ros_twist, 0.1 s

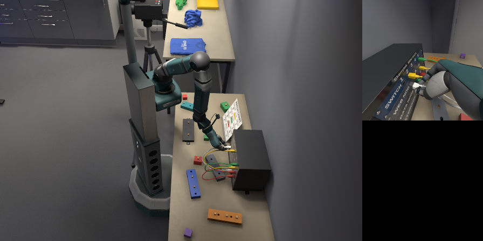R 232 -447 181, 66 -30 -69, -50 -86 -11, 1, tips 15 36 124, 16 58 125, 7 45 63. Base. Camera -476 -1165 1423, 34 60 -73, 88 -48 2

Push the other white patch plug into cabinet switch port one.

twist: {linear: {x: 0.000, y: 0.000, z: 0.000}, angular: {x: 0.00, y: 0.00, z: 0.00}}
gripper: {position: 0.000}
thumb: {thumb_x: 0.000, thumb_y: 0.000, thumb_z: 0.000}
index: {index_x: 0.000, index_y: 0.000, index_z: 0.000}
middle: {middle_x: 0.000, middle_y: 0.000, middle_z: 0.000}
cmd_vel: {linear: {x: 0.000, y: 0.000}, angular: {z: 0.00}}
